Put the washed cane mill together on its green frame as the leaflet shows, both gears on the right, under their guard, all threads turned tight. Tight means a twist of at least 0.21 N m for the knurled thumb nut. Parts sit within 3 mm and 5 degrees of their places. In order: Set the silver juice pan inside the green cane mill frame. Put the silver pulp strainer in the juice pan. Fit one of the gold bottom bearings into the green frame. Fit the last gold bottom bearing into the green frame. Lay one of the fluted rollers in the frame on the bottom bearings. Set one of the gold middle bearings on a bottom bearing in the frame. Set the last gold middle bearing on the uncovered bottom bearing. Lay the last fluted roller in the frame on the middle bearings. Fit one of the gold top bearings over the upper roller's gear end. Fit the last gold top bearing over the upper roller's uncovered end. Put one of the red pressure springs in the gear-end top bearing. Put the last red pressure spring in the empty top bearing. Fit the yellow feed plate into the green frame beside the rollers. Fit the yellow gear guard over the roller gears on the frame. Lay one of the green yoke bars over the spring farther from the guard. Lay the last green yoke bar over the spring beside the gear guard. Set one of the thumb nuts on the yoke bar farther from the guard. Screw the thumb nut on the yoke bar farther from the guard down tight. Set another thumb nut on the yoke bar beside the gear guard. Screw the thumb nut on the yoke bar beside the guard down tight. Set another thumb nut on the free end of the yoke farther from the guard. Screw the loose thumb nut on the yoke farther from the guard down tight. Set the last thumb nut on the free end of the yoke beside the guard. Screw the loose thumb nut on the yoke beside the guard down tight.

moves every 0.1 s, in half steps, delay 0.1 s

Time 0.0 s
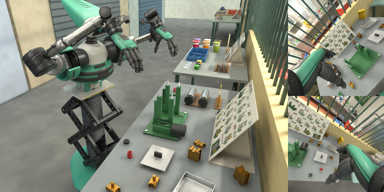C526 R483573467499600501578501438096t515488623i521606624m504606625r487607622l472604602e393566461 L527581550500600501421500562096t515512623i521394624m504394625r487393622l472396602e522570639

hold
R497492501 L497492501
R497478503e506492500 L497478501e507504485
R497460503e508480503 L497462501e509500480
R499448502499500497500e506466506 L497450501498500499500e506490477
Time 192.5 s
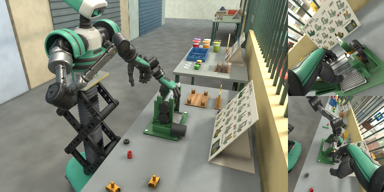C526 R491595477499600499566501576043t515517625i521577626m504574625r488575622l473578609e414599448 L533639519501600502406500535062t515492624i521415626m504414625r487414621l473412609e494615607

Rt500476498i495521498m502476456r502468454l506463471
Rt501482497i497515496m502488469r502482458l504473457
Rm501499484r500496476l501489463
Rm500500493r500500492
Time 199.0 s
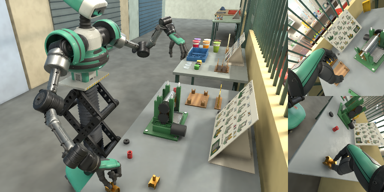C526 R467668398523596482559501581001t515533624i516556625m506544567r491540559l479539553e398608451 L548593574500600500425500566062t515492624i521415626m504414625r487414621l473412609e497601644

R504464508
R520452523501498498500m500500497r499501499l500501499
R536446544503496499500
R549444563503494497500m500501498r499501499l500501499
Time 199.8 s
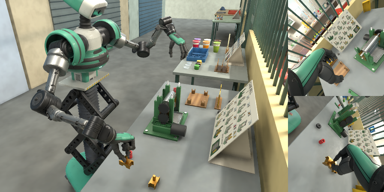C526 R483647419526596487554497584002t515534624i516556625m506545563r490541557l478541551e395610453 L548593574500600500425500566062t515492624i521415626m504414625r487414621l473412609e497601644

R551448582506494496500
R550450584506494496500
R549450586505494497500
R547452587505494497500
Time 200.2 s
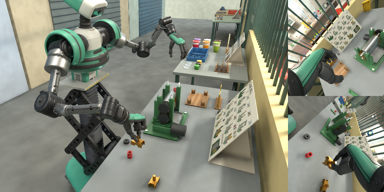C526 R494637438529595491550493586002t515534624i516556625m506545563r490542556l478542551e399612454 L548593574500600500425500566062t515492624i521415626m504414625r487414621l473412609e497601644

R547452587506494496500
R544454589506494496500
R544454590505492497500
R544456590505492497500
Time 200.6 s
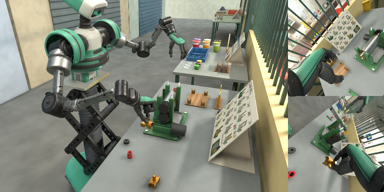C526 R504627457531595496546489588002t515534624i516556625m506545563r490542556l478542551e407613455 L548593574500600500425500566062t515492624i521415626m504414625r487414621l473412609e497601644

R544456589506494496500
R544454589506494496500
R544454590505494497500
R544454590505494497500
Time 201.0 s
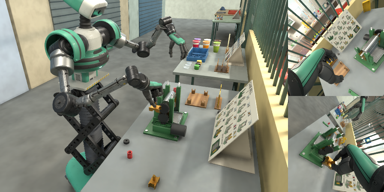C526 R513618476532595501541485590002t515534624i516556625m506545563r490542556l478542551e418613459 L548593574500600500425500566062t515492624i521415626m504414625r487414621l473412609e497601644

R544454589506494496500
R542454582506494496500
R539460574505494497500
R528478554
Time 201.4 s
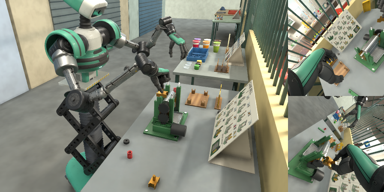C526 R522610493534594505537482591002t515534624i516556625m506545563r490542556l478542551e428612462 L548593574500600500425500566062t515492624i521415626m504414625r487414621l473412609e497601644

R516494533503498499500
R508500515
R503500505
hold
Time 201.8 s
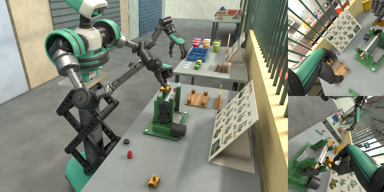C526 R525608499534594507536480591002t515534624i516556625m506545563r490542556l478542551e434611465 L548593574500600500425500566062t515492624i521415626m504414625r487414621l473412609e497601644

hold
hold
R497500501501500496500
R496506501504502495500
R496510499504504495500
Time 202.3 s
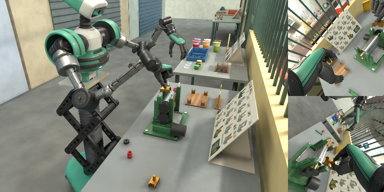C526 R525609499536593508536478591002t515534624i516556625m506545563r490542556l478542551e432613466 L548593574500600500425500566062t515492624i521415626m504414625r487414621l473412609e497601644

R498510499503502497500
R500508500t502516494i502486495r500501499
R500510500
R500510500
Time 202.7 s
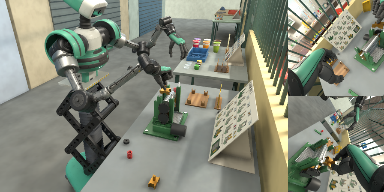C526 R525611499537592509537476590002t515534624i516556626m506545563r490542556l478542551e431614466 L548593574500600500425500566062t515492624i521415626m504414625r487414621l473412609e497601644

R497510501
R497510501t502514495i503484494
R500510500
R500510500
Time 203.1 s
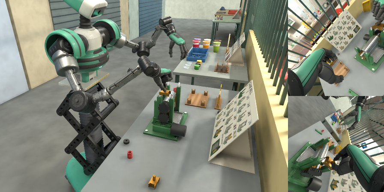C526 R525614499537592509537477590001t516535624i516557626m506545563r490543556l478542551e430615466 L548593574500600500425500566062t515492624i521415626m504414625r487414621l473412609e497601644

R500510500
R498510499
R498508499
R500506500
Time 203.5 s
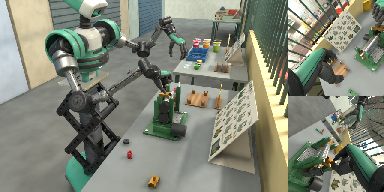C526 R525617499537592509537477590001t516535624i517557626m506545563r490543556l478542551e429616466 L548593574500600500425500566062t515492624i521415626m504414625r487414621l473412609e497601644

R500506500
R499506502
R500502506
R503500509496500501500
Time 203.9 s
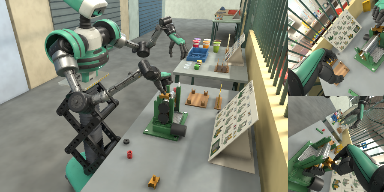C526 R525618500537592509537477590001t516535624i517557626m506545563r490543556l478542551e428617467 L548593574500600500425500566062t515492624i521415626m504414625r487414621l473412609e497601644

R504500512488500504500
R503504511480500508500
R503506509478500508500
R503508509478500508500
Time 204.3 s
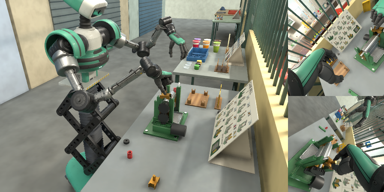C526 R526619501534594499537487592001t516535624i517557626m506545563r490543556l478542551e431615467 L548593574500600500425500566062t515492624i521415626m504414625r487414621l473412609e497601644

R500506506485500506500
R499502502493500502500
R499500502497500501500
hold
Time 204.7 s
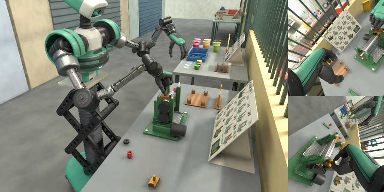C526 R526621502531595491538497593001t516535624i517557626m506545563r490543556l478542551e434613467 L548593574500600500425500566062t515492624i521415626m504414625r487414621l473412609e497601644

hold
hold
R498510499
R498522499
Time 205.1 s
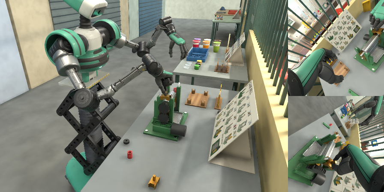C526 R526621502531595491538497593001t515535624i517557626m506545563r490543556l478542551e434613467 L548593574500600500425500566062t515492624i521415626m504414625r487414621l473412609e497601644

R498532499501500503500
R498534499
R497532501501500503500
R497528501501500503500
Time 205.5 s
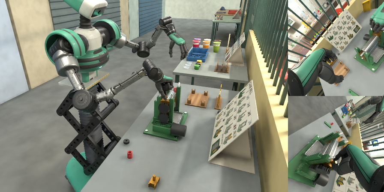C526 R526629502529595491538497593001t515535623i517557626m506545563r490543556l478542551e432615467 L548593574500600500425500566062t515492624i521415626m504414625r487414621l473412609e497601644

R497516501
hold
Rt504514496
hold
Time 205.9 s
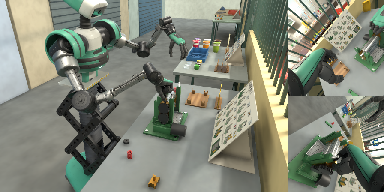C526 R526631502529595492538497593001t515535624i516557626m506545563r490543556l478542551e431616468 L548593574500600500425500566062t515492624i521415626m504414625r487414621l473412609e497601644

R497500501t503511497i501487496
Rt501504499i500496499
R497498501501500503500t500500499i500501500
Rt500499500i501502500
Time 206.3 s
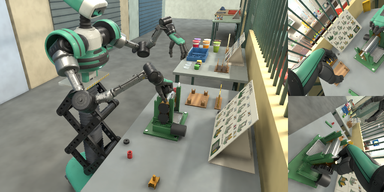C526 R526631502528596492538497593003t515533624i516557626m506545563r490543556l478542551e431616468 L548593574500600500425500566062t515492624i521415626m504414625r487414621l473412609e497601644

R497498501500500500500t500499500i500502500
Rt500498500i500502500
R500498500t500496500i499506500m500500502r500499501l500499501
Rt501495500i499506499r500499502l500500503
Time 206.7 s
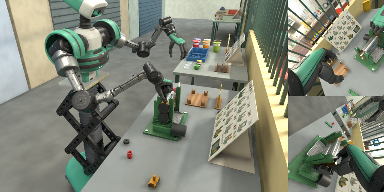C526 R526631502528596492538497593007t514530624i516561626m506545563r490543556l478542551e431616468 L548593574500600500425500566062t515492624i521415626m504414625r487414621l473412609e497601644

Rt501497500i499504499m500499507r500498506l500499504
Rt501499500m500497506r500499504l501497504
Rm500499506l501498505
Rm500500505r500500502
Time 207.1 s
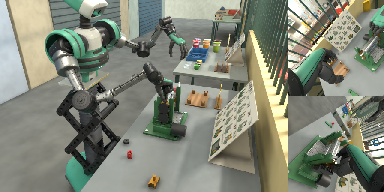C526 R526631502528596492538497593010t515529624i515565625m507543570r490541561l478539556e431616468 L548593574500600500425500566062t515492624i521415626m504414625r487414621l473412609e497601644

R501500498t500499501
Rr500500502l500500502
Rr500500502
Rr500500502
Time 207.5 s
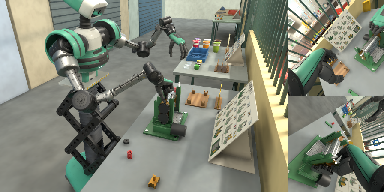C526 R526631502528596492538497593010t515529624i515565625m507543574r490541563l478539559e431616468 L548593574500600500425500566062t515492624i521415626m504414625r487414621l473412609e497601644

Rr500500502
R498490499r500500502
R496472501t500498501
R493450502t500499500
R491438501t500501500
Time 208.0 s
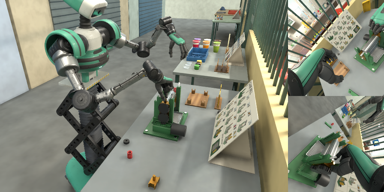C526 R525625502528596492538497593012t515527625i515565625m507543574r490541566l478539560e433614467 L548593574500600500425500566062t515492624i521415626m504414625r487414621l473412609e497601644

R488440485500510500500t500499499i500502500
R485456457500526500500
R484484429497540501500i500502500
R482512410497548501500t500499500
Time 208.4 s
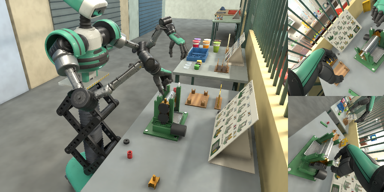C526 R522616494526596487553497585013t515527624i515567625m507543574r490541566l478539560e430611463 L548593574500600500425500566062t515492624i521415626m504414625r487414621l473412609e497601644

R482530401500552500500
R482538401500550500500
R484542404499548502500
R486544404497548501500
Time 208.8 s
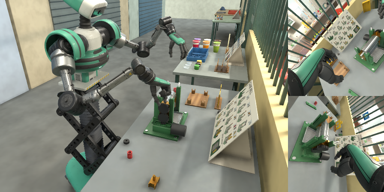C526 R519624472519596478580498560014t515526624i515567625m507543574r490541566l478539560e418613458 L548593574500600500425500566062t515492624i521415626m504414625r487414621l473412609e497601644

R486546404497548501500
R486548404497546501500e466512501
R486548404497546501500
R486548404500546500500
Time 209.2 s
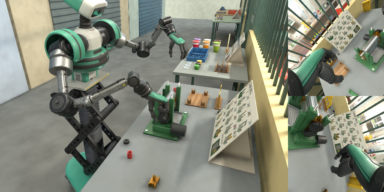C526 R516633454510596473594499533014t515526624i515567625m507543574r490541566l478539560e412615458 L548593574500600500425500566062t515492624i521415626m504414625r487414621l473412609e497601644

R486548403500546500500
R487550405497546501500
R487550405497546501500
R487548405497546501500
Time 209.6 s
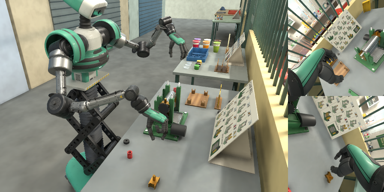C526 R512643433500596471600500499014t515526624i515567625m507543574r490541566l478539560e408616458 L548593574500600500425500566062t515492624i521415626m504414625r487414621l473412609e497601644

R487546405499546502500
R488542410499544502500
R489536425498538499500
R492524447498526499500
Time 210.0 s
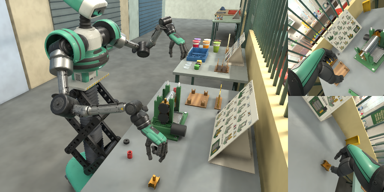C526 R509654411489596473593501464014t515526624i515567625m507543574r490541566l478539560e413617460 L548593574500600500425500566062t515492624i521415626m504414625r487414621l473412609e497601644

R496512467498516499500
R501504485
R501502498
R500500500499500502500
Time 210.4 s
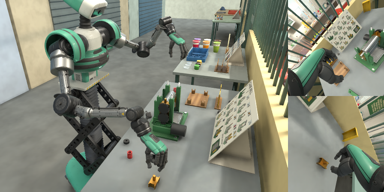C526 R508655407487596474591500458014t515526624i515567625m507543574r490541566l478539560e414616460 L548593574500600500425500566062t515492624i521415626m504414625r487414621l473412609e497601644

hold
hold
R500518500
R499534502498502499500
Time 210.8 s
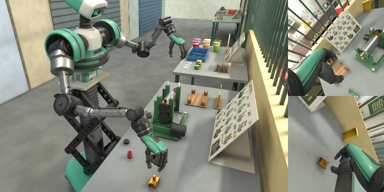C526 R508656407487596474590501457014t515526624i515567625m507543574r490541566l478539560e415616460 L548593574500600500425500566062t515492624i521415626m504414625r487414621l473412609e497601644

R497544501
R498542499
R498538499
R499530502
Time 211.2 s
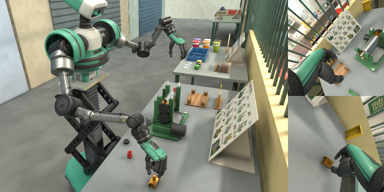C526 R508666407486595473590501457014t515526624i515567625m507543574r490541566l478539560e415618462 L548593574500600500425500566062t515492624i521415626m504414625r487414621l473412609e497601644

R501518503
R500506500
hold
Rt500503500i499498500
Rt500505500i500496500
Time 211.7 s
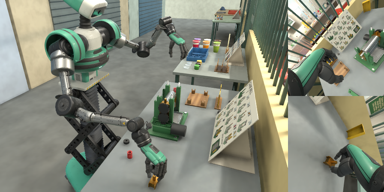C526 R508668407486595473590501457014t515526624i515567625m507543574r490541566l478539560e415619463 L548593574500600500425500566062t515492624i521415626m504414625r487414621l473412609e497601644

Ri500496500
Rt500504500i500495500
Rt500504500i500495500
Rt500504500i501495500
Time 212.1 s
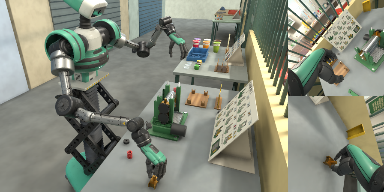C526 R508668407486595473590501457007t515531624i515563625m507543574r490541566l478539560e415619463 L548593574500600500425500566062t515492624i521415626m504414625r487414621l473412609e497601644

Rt500504500i501495500
Rt500504500i500499500
Rt501504498i501494498l501500499
Rt501510497i502489496m500500497r500500497l501500497
Rt502515495i503484494
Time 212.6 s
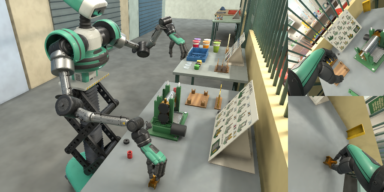C526 R508668407486595473590501457002t515534625i516559626m507543574r490541566l478539560e415619463 L548593574500600500425500566062t515492624i521415626m504414625r487414621l473412609e497601644

Rm500500497r500500497
Rt501515495m500500497r500500497l501500497
Rm500500497
Rm500500497r500500497
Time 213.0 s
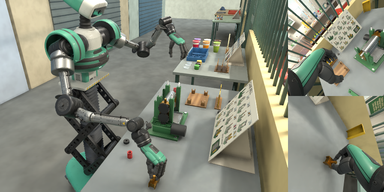C526 R508668407486595473590501457000t515535624i517558625m507544569r490540561l479539555e415619463 L548593574500600500425500566062t515492624i521415626m504414625r487414621l473412609e497601644

R500496500m500500497r500500497l500500498
R501482503
R502464507500498500500t502515495m500500497r500501497l500501498
R504448527501492498500
